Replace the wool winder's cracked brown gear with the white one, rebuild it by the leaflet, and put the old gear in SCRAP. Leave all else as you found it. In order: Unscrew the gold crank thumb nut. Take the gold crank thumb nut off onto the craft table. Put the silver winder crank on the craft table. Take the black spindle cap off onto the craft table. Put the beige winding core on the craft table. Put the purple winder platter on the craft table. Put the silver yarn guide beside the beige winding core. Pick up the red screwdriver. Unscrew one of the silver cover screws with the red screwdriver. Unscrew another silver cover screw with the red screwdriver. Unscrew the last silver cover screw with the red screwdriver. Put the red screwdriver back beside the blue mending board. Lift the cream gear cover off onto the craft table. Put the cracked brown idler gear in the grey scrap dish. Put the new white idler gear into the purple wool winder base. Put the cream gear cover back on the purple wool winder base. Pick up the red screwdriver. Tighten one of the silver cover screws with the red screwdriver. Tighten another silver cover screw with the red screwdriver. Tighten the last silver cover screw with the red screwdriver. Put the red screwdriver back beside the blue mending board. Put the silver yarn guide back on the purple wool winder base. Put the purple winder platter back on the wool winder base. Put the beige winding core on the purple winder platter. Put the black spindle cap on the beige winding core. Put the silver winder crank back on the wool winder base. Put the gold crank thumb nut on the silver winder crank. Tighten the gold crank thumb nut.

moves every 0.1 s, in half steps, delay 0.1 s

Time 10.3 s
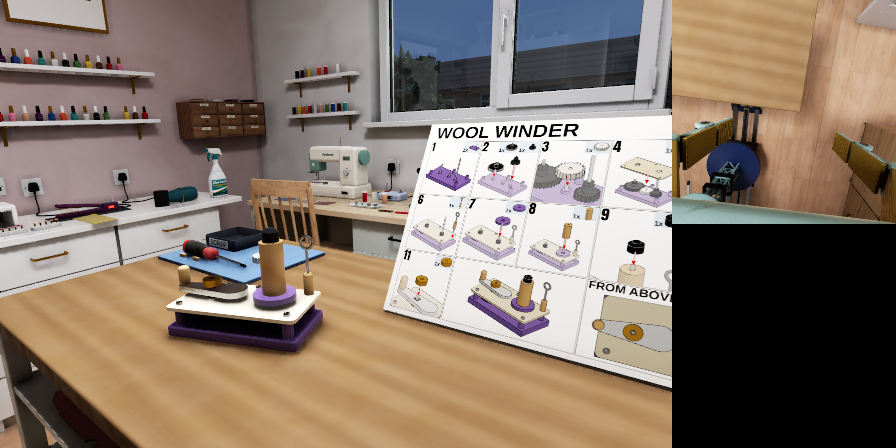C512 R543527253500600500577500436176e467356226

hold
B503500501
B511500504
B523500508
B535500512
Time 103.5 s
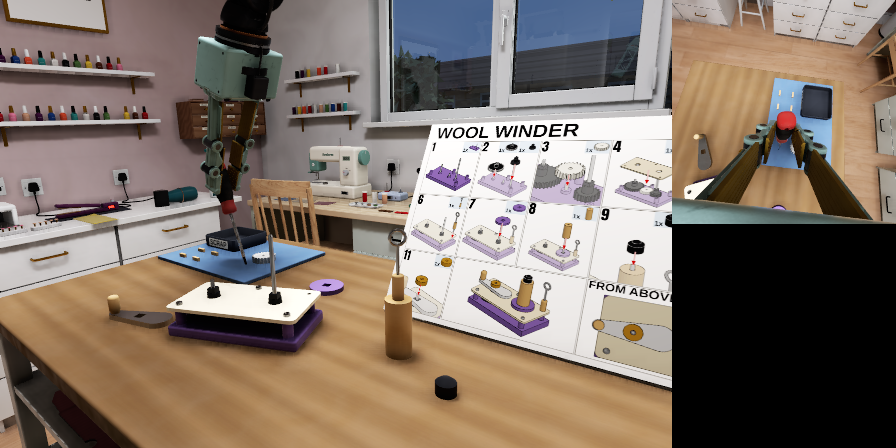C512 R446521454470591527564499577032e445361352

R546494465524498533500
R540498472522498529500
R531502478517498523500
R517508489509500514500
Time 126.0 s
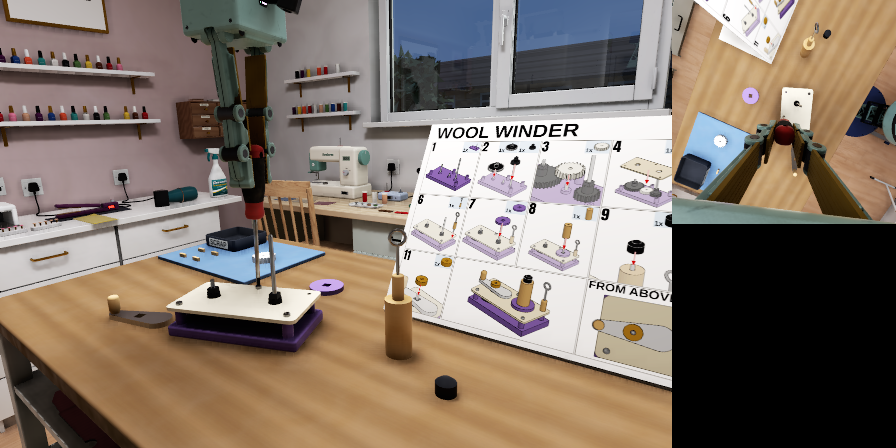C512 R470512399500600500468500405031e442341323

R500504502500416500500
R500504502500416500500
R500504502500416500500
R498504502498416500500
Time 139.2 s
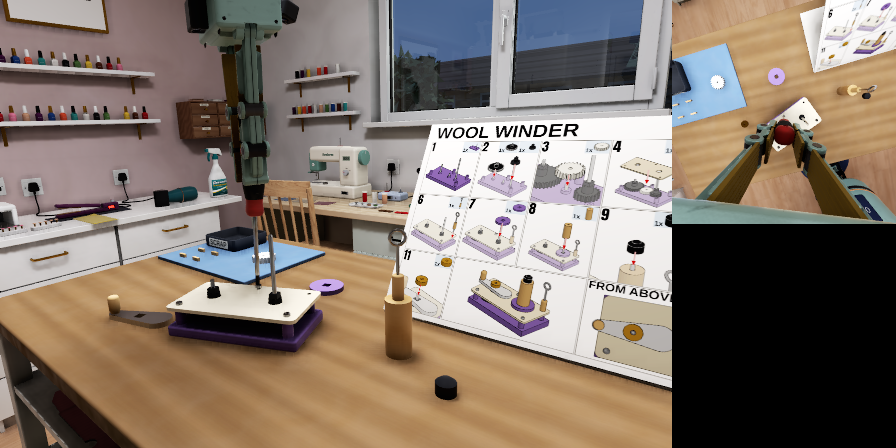C512 R470511399500600500538500408031e441341323

R500500498500582500500
R500500498500582500500
R500500496500582500500
R500500496500576500500
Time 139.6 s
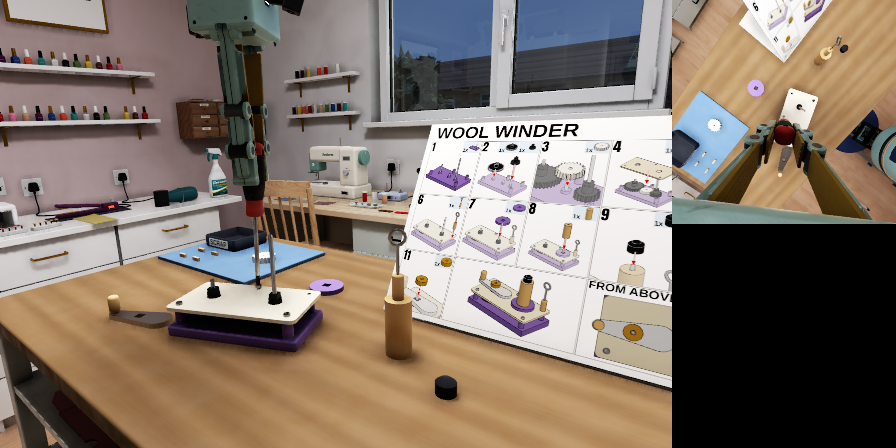C512 R470511399500600500478500402031e442341323

R498502498500548500500
R498506500500512500500
R500506502500468500500
R502504502500436502500
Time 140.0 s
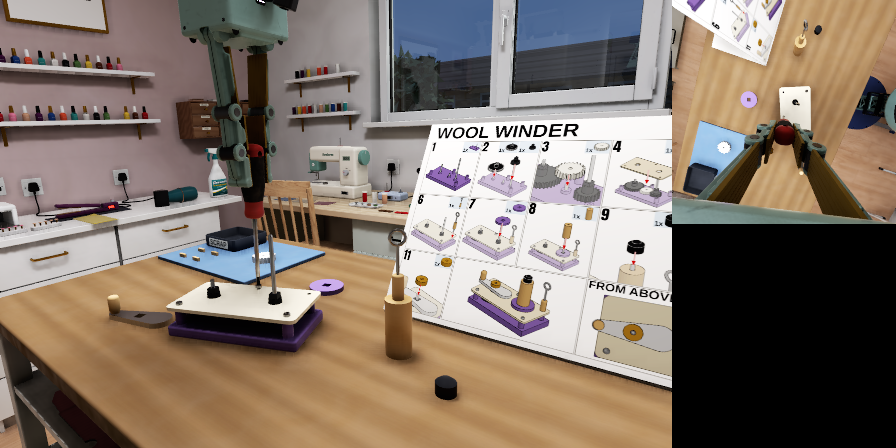C512 R469512399501600500454500411031e441341323

R502504502500420502500
R500504502500416500500
R498504502500416500500
R498504502500416500500
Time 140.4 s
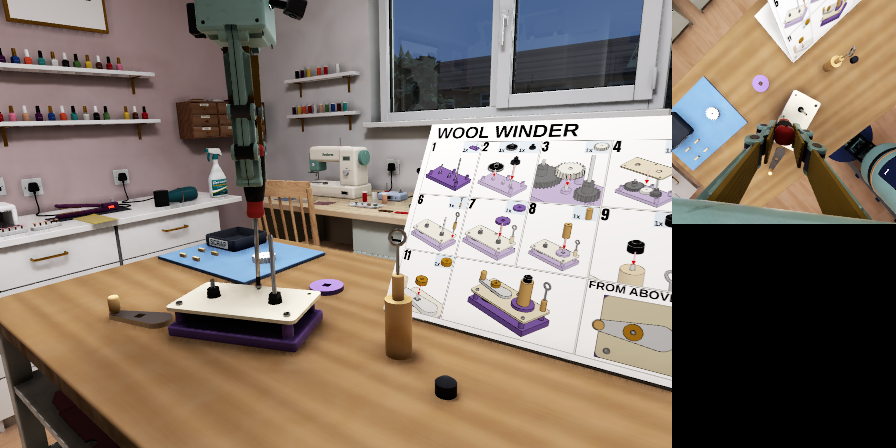C512 R470512399500600500510500401031e442341323

R498504502500416500500
R498504502500416500500
R498504502500414500500
R498504502500414500500
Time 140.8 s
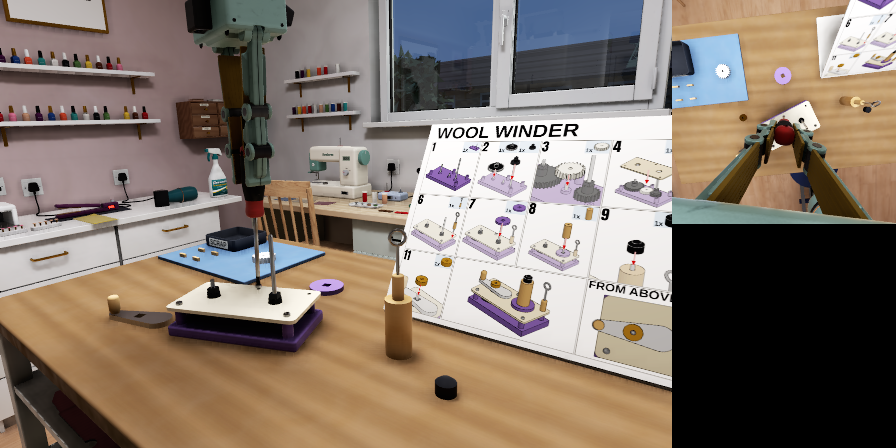C512 R469512400500600500565500424031e442341324

R498504502500416500500
R498504502500416500500
R498504500500416500500
R498504500500416500500
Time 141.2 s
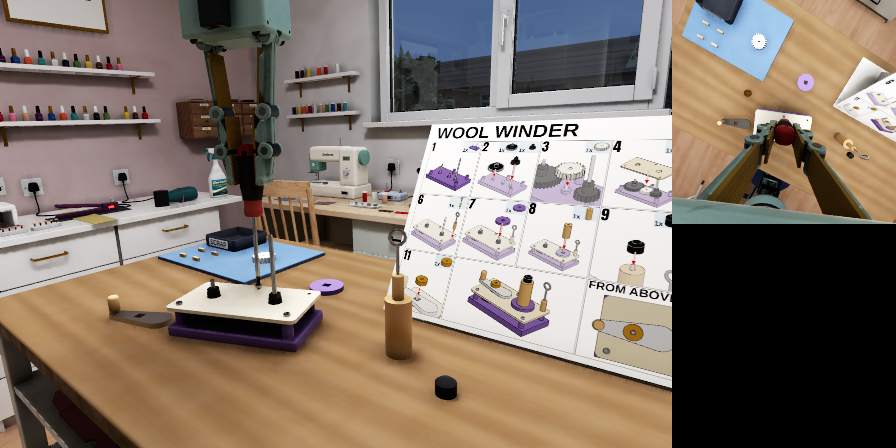C512 R469512400500600500597500476031e441341324

R496504500500416500500
R498504500500416500500
R498504498500416500500
R498504498500416500500
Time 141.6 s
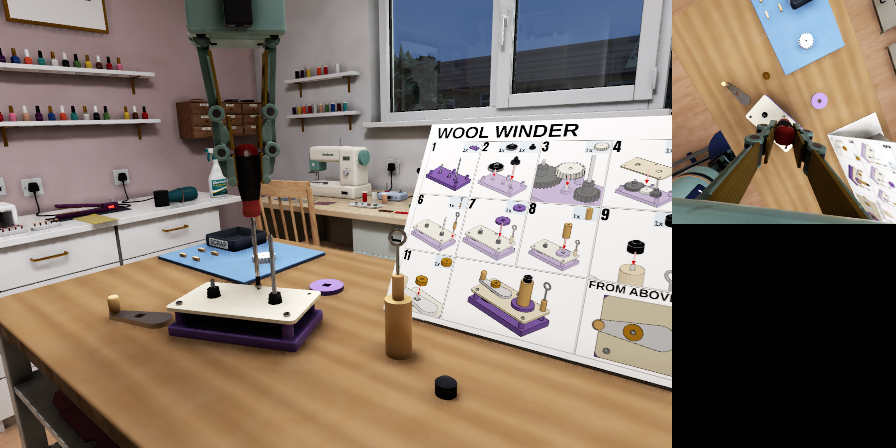C512 R468512400500600500593500536031e441341324

R498504500498416500500
R498504498500416500500
R498504498500416500500
R498504496500416500500
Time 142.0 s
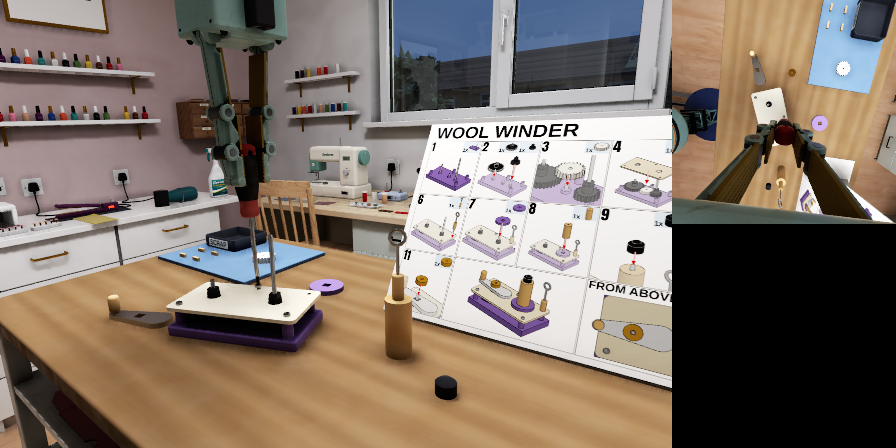C512 R468512399500600500556500583031e441341324

R500504498498416500500
R500504498500416500500
R500504496500416500500
R500504496500414500500
